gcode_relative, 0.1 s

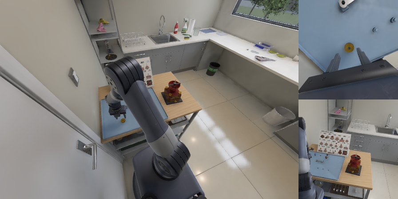R 462 181 65, 0 -2 -100, -26 -97 2, 54. Base. Camera 13 126 747, 60 -24 -76, -38 -93 0

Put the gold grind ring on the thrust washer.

G91 G1 X-0.4 Y0.1 Z-0.1
